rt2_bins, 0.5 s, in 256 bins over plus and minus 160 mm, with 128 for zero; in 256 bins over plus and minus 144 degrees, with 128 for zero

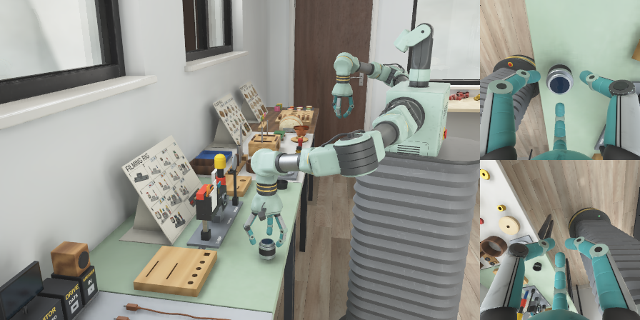R 389 -361 280, 0 0 -100, -86 52 0, 19, tips 0 -18 146, 15 9 147, -15 9 146. L 344 525 66, 0 0 -100, 68 73 0, 71, tips 0 44 146, 38 -21 146, -38 -22 147. Base. Camera -152 1538 670, 48 -83 -30, -87 -49 -2

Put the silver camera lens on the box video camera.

0 128 128 128 128 128 128 219 128 128 128 128 128 128 128 128 128 128 128 109 128 128 128 143 128 124 128 125 130 128 131 130 128 128 128 128
